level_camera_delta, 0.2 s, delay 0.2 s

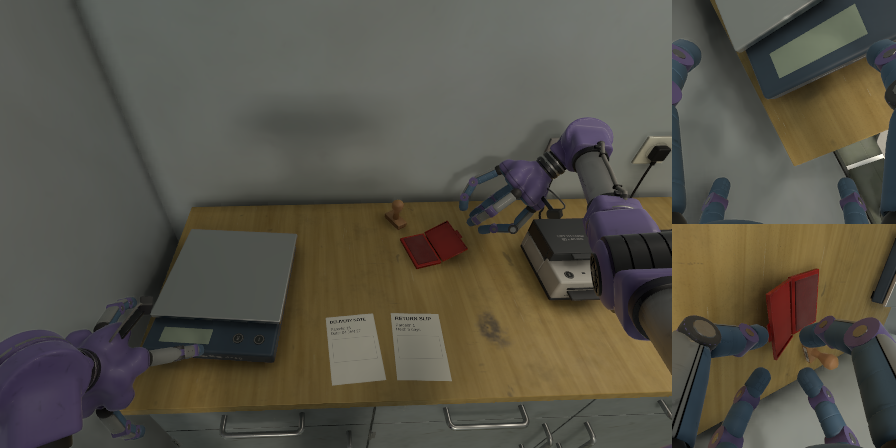R 341 619 663, -67 74 -6, -62 -52 59, 50, tips 0 -35 179, 35 0 179, 0 35 179, -35 0 179. L -362 639 299, -12 88 47, 97 0 24, 195, tips 0 110 179, 110 0 179, 0 -110 179, -110 0 179. Camera 713, 0 70 72, 100 0 0

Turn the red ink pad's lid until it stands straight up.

R474546498499500500484t500509500i491500500m500491500r509500500 L500500500
